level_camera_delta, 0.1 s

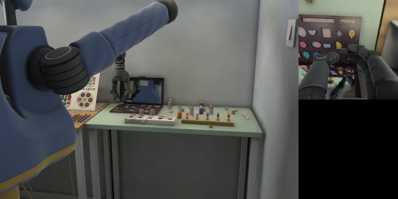R -171 399 1677, 1 100 -2, -96 2 27, 1, tips 0 -13 176, 15 10 178, -15 11 178. Base. Camera 459, 0 24 97, 100 1 0

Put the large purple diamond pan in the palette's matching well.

R494513502501502501499t500504499i500498499m500498499 B500500500
